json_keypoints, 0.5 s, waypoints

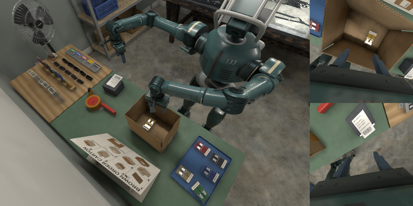R 391 -514 1137, 0 0 -100, -13 -99 0, 71. L 471 -83 1101, 1 0 -100, 34 -94 0, 70. Base. Camera 746 223 1830, -34 -40 -85, -73 68 -3
{"right": {"points": [390.8, -513.9, 1256.7, 397.0, -468.8, 1136.7, 384.7, -558.8, 1136.6]}, "left": {"points": [469.9, -82.9, 1221.3, 486.6, -124.9, 1101.5, 456.1, -40.6, 1101.2]}, "base": [0.0, 0.0, 0.000]}

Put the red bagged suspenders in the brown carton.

{"right": {"points": [390.8, -513.0, 1256.9, 397.0, -468.1, 1136.9, 384.8, -558.1, 1136.9]}, "left": {"points": [412.7, 117.3, 1219.1, 444.3, 86.0, 1099.0, 381.5, 150.0, 1099.2]}}
